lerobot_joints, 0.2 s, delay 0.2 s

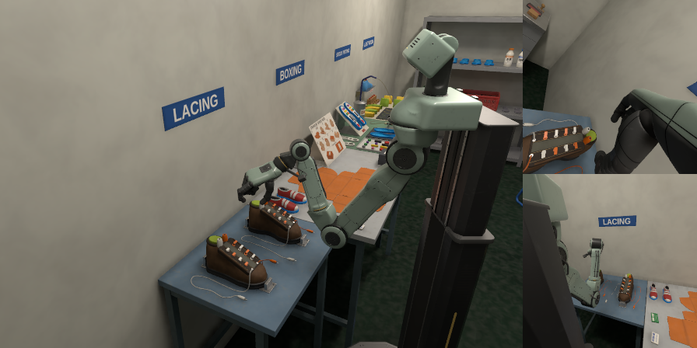R joints 27 24 135 30 -109 -30, 573 -129 325, 31 -12 -94, 89 37 25, 39, tips 20 14 145, 21 92 137, 8 53 89, -13 48 80. Torso joints 654. Base. Camera 508 1066 1002, 2 -90 -43, -100 -2 -1
{"j1.pos": 27.3, "j2.pos": 23.7, "j3.pos": 135.1, "j4.pos": 30.1, "j5.pos": -109.4, "j6.pos": -29.7, "grip.pos": 34, "thumb_x.pos": 20.2, "thumb_y.pos": 14.3, "thumb_z.pos": 144.8, "index_x.pos": 21.2, "index_y.pos": 92.0, "index_z.pos": 136.7, "middle_x.pos": 7.7, "middle_y.pos": 52.9, "middle_z.pos": 89.4, "ring_x.pos": -13.2, "ring_y.pos": 48.4, "ring_z.pos": 80.2, "t1.pos": 653.8, "forward.pos": 0.0, "left.pos": 0.0, "turn_left.pos": 0.0}

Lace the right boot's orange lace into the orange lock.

{"j1.pos": 35.7, "j2.pos": 16.2, "j3.pos": 131.3, "j4.pos": 37.5, "j5.pos": -109.9, "j6.pos": -47.4, "grip.pos": 16, "thumb_x.pos": 22.2, "thumb_y.pos": 29.3, "thumb_z.pos": 129.2, "index_x.pos": 23.2, "index_y.pos": 76.7, "index_z.pos": 130.8, "middle_x.pos": 7.7, "middle_y.pos": 52.9, "middle_z.pos": 89.2, "ring_x.pos": -13.1, "ring_y.pos": 48.5, "ring_z.pos": 80.5, "t1.pos": 653.7, "forward.pos": 0.0, "left.pos": 0.0, "turn_left.pos": 0.0}
